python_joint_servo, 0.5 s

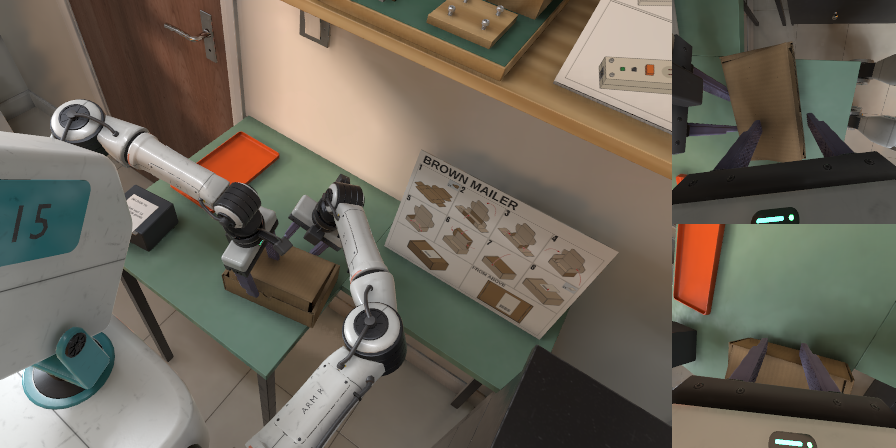R joints 98 8 -106 58 -58 66 30, 567 41 56, -2 38 -92, 22 -90 -38, 60. L joints 108 22 -101 105 -83 79 5, 441 37 94, 15 -4 -99, -96 -24 -14, 84. Torso joints 272. Base. Camera 68 -341 955, 53 31 -79, 60 -80 9
right.servo_j([1.710, 0.139, -1.854, 1.010, -1.009, 1.158, 0.521])
right.gripper.move(0.060)
left.servo_j([1.891, 0.377, -1.760, 1.824, -1.446, 1.373, 0.088])
left.gripper.move(0.084)
torso.move(0.272)
base.move(0.000, 0.000, 0.000)

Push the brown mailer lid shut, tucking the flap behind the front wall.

right.servo_j([1.709, 0.139, -1.853, 1.008, -1.009, 1.159, 0.520])
left.servo_j([1.857, 0.375, -1.788, 1.850, -1.496, 1.339, 0.121])
